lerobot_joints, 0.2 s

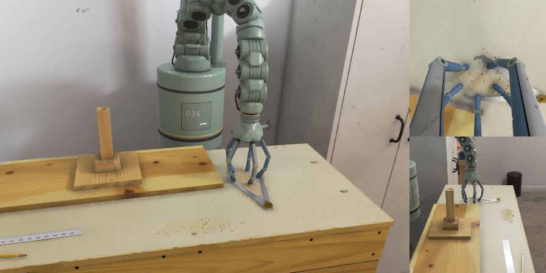R joints 14 17 -30 21 54 14 25, 475 102 11, 0 0 -100, 85 -53 0, 76, tips 0 -43 192, 42 -14 191, 26 36 191, -26 36 191, -43 -14 191. Torso joints 284. Camera 1450 -262 600, -89 20 -40, 21 98 3
{"j1.pos": 14.1, "j2.pos": 17.3, "j3.pos": -29.8, "j4.pos": 21.1, "j5.pos": 53.8, "j6.pos": 13.7, "j7.pos": 25.0, "grip.pos": 42, "thumb_x.pos": 0.0, "thumb_y.pos": -43.1, "thumb_z.pos": 191.8, "index_x.pos": 42.4, "index_y.pos": -13.8, "index_z.pos": 191.2, "middle_x.pos": 26.4, "middle_y.pos": 36.3, "middle_z.pos": 191.3, "ring_x.pos": -26.3, "ring_y.pos": 36.2, "ring_z.pos": 191.4, "little_x.pos": -43.0, "little_y.pos": -14.0, "little_z.pos": 191.5, "t1.pos": 283.6}

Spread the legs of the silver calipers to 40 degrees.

{"j1.pos": 14.3, "j2.pos": 17.5, "j3.pos": -29.9, "j4.pos": 21.0, "j5.pos": 53.4, "j6.pos": 13.6, "j7.pos": 25.8, "grip.pos": 50, "thumb_x.pos": 0.0, "thumb_y.pos": -48.1, "thumb_z.pos": 191.8, "index_x.pos": 52.4, "index_y.pos": -16.8, "index_z.pos": 191.2, "middle_x.pos": 32.4, "middle_y.pos": 44.3, "middle_z.pos": 191.3, "ring_x.pos": -32.3, "ring_y.pos": 44.2, "ring_z.pos": 191.4, "little_x.pos": -52.0, "little_y.pos": -17.0, "little_z.pos": 191.4, "t1.pos": 283.5}
